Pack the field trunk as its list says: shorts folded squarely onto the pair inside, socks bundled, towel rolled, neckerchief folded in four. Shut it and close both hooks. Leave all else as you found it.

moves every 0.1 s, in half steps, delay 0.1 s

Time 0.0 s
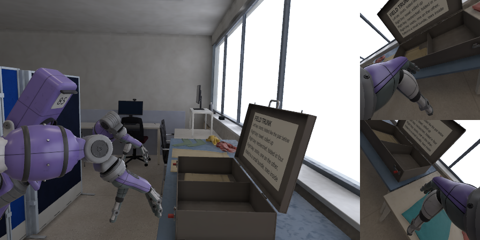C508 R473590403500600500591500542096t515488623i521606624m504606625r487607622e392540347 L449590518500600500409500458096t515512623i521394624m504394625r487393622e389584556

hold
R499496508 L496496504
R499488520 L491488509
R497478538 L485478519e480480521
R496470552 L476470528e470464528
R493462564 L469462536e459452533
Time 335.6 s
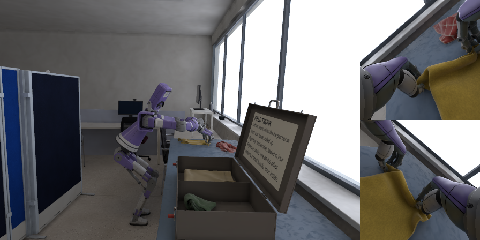C508 R572634834510599502597489520000t517545622i520560626m503556624r487552622e505583763 L581637874501600500401501515007t517459620i521439623m504436623r488436622e494594920

Lt499506502r500502500
Lt499506502i500498501r500502500
L498510500m500499501r500501500
Lt499505502i500497501r500498500
Lt499507502r500496500
Lt500507502i500496502m500499502
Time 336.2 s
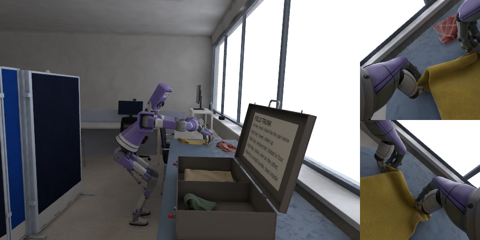C508 R572634834510599502597489520000t517545622i520560626m503556624r487552622e505583763 L581637874501600500401501515013t515466623i521439624m504436624r488439622e494594920

Lt500504501i500496501m500498501r500501500
Lt501492498i500502499m500501500r500504500
L500510502t502481494i500508497m500504498
Lt502477492i500511497m500505498
Lt503475488i499514495m500507498
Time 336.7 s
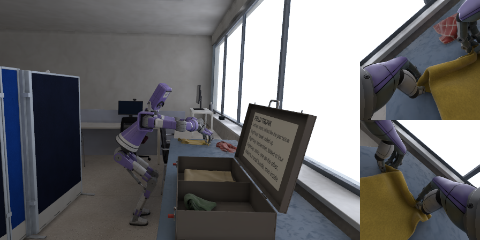C508 R572634834510599502597489520000t517545622i520560626m503556624r487552622e504583763 L581637874501600500401501515008t516462622i521440623m504437624r488439622e494594920

L498508500t503476488i499514495m500506498r500501500
Lt503475487i499515494m500507498
Lt504475487i500516494m500507498r500502500
Lt504474486i500517494r500502500
L498510502m501508498r500502500
Li499518493r500502500
Lt504473485m500508497
Li499518493m500508497r500502500
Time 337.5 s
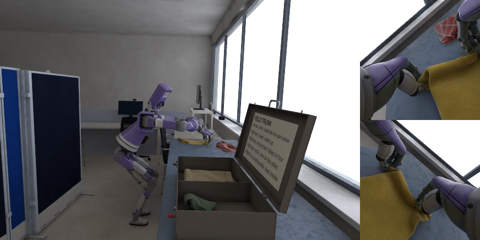C508 R572634834510599502597489520000t517545622i520560626m503556624r487552622e505583763 L581637874501600500401501515001t516458622i521441624m504441624r488443622e494594920

Lt504472485
Li499519493
L498510500m500508497
Lt504471485i499519492m500509497r500501500
Li500520492r500502500
hold
R500496500 L498506502t504470484m501509496
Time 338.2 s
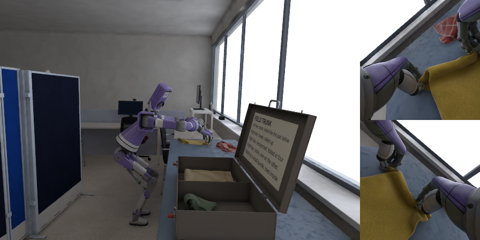C508 R572634834510599502597489520000t517545622i520560626m503556624r487552622e505583763 L580637874501600500401501515001t517458622i524442625m504442624r488445622e494594920

R500490498500498498500 L496496502500500498500m501509496r500501499
R500480494500496496500 L492480501498500494500
R501472492502496496500 L488462501499500492500r500501500
R497464492502496494500 L486450501499500488500m500510496
R495456488503496490500 L482446499499500486500
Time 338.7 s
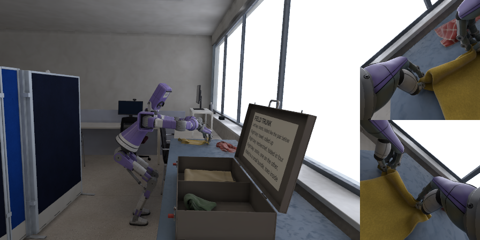C508 R572629833513599503597487522000t517545622i520560626m503556624r487552622e504581761 L579632874506600499401506515000t518457622i527443625m504442624r488446622e492593923

R495448488503496488500 L478446498497500484500
R493444485503498488500i499475489e490474473 L474442496497500484500t502470484r500501500
R491444485503498488500e488476471 L474442498497500484500
R493442483503498488500e488478473 L474442498497500486500t502470483i492520491
R493442483503498488500r500499500e488478475 L474440498497500486500
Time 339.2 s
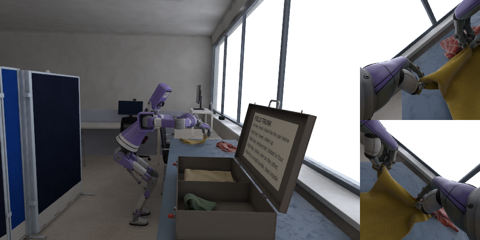C508 R571615829524597506594476524000t518545622i523560626m503556625r487552622e501576754 L573617874521598497403521514000t519456622i528442625m503443625r488447622e487591930

R493440483503498486500e486480473 L474440498499500484500
R493448483503498488500e488486477 L476448498499500486500t502470483
R495452484503500490500e487482479 L478452500499500488500
R497464486503500492500 L484462503499498490500
R501472488 L490472505498498494500i493522490m501510495
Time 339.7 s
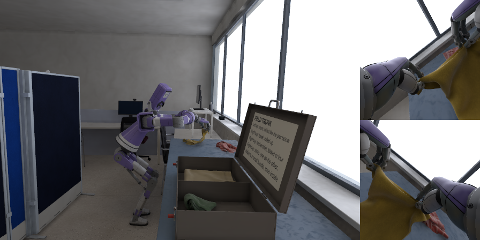C508 R569601827534594510590465525000t518545622i523560626m503556625r487551622e498571748 L567602872534594495407534514000t518456622i526441625m503443625r488447622e484587935

R501486488500500498500 L496486506500498498500
R503494490 L500494506r500501500
Li491521491
L501502508500500500500
L501502508
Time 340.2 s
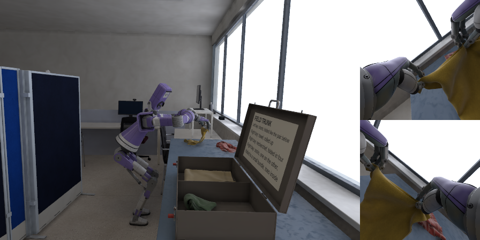C508 R569598826536593511589463526000t518545622i523560626m503556625r487551622e497570746 L566599872536593494408536514000t519455622i530442625m503443624r488448622e483586936

Lm502510496
hold
hold
hold
R498490496500502496500 L498490506500498498500e496490506
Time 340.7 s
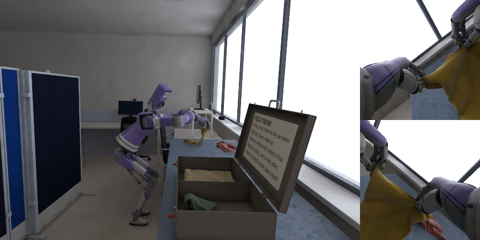C508 R569598826536593511589463526000t518545622i523560626m503556625r487551622e497570746 L566599872536593494408537514000t520455622i531442625m504444625r488448622e483586936

R494478496500502494500 L494476504500498494500
R488462495501504492500 L488458501501500490500
R486450495503504488500m501489495 L486448501499500488500
R484438495503502486500 L484434501499500488500
R482434497503502488500e489472491 L484428499499498488500
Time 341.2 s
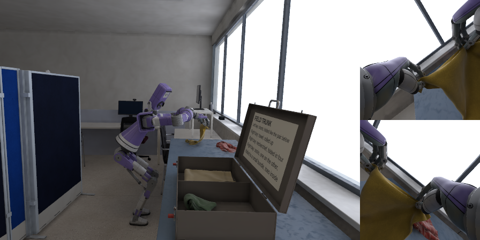C508 R566588826543590512586455524000t518545622i523560626m503556625r487551622e496568745 L563589871543590493411544513000t520455622i531442625m505444625r488448622e482584937

R484432497503502488500 L486428499499498486500
R488434497503502484500 L488432501499500484500
R490434497505500482500 L490434501497500482500t501471483e496480504
R492434497505500480500 L492436501497500480500e494480506
R492430497506500478500 L492430501497500480500
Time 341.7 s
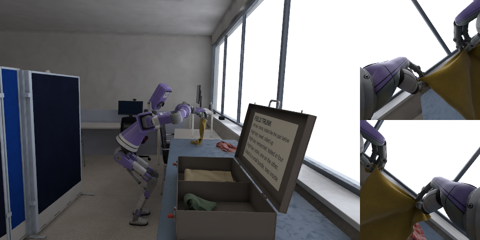C508 R563570825555582515579443521000t518546622i523560626m503556625r487551622e494562743 L560570871556582492419557512000t520454622i531443625m505444625r488448622e482578938

R490428497505500480500 L492426501497500480500
R492422497507500480500e490478495 L492424501497500480500
R492422497505500480500e490472499 L492422501497500480500m500510495
R492422497505502480500 L492420501497500480500
R492424497505502480500 L492424501497500480500
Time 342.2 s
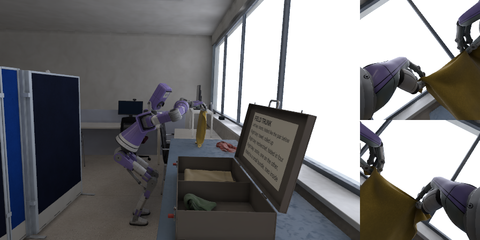C508 R561550825569570518568429519000t518546622i523561627m503557625r487551622e491557742 L558550871570571490430571510000t519454622i531442625m504444625r488448622e481574938

R492422497507500480500 L492422501497500480500r500501500e500478498
R492426497505500480500 L492426501497500480500e500476496
R492432497505500482500 L494432502497500482500
R494446498505500486500 L496444502497500486500
R498460498505500490500 L498458502497500490500
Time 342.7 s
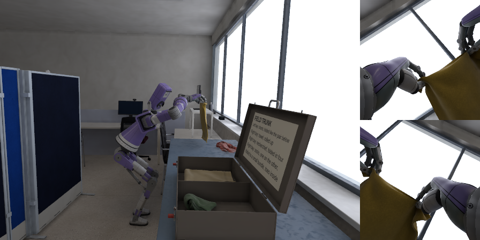C508 R559531825579557521555418515000t518546622i523561627m503557625r487551622e490552743 L556531871581557489443582509000t519454622i531442625m504444625r488449622e482568937

R500472498503500492500 L498472502499500492500t501472484
R500484498 L500486502
hold
hold
hold
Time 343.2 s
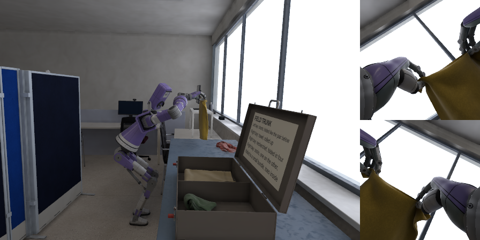C508 R559526825582553522551415514000t518546622i523561627m503557625r487551622e490551743 L556526871584553488447585508000t519453622i531442626m504444625r488449622e483567936

L502500502
hold
hold
hold
hold
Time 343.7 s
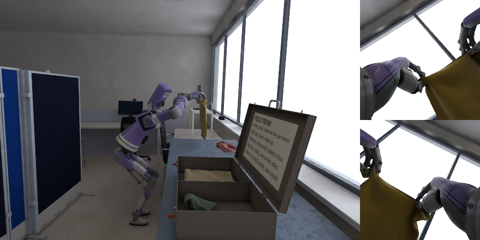C508 R559526825582553522551415514000t518546622i523561627m503557625r487551622e490551743 L556526871584553488447585508000t519453622i531442626m504444625r488449622e483567936

hold
hold
hold
hold
hold
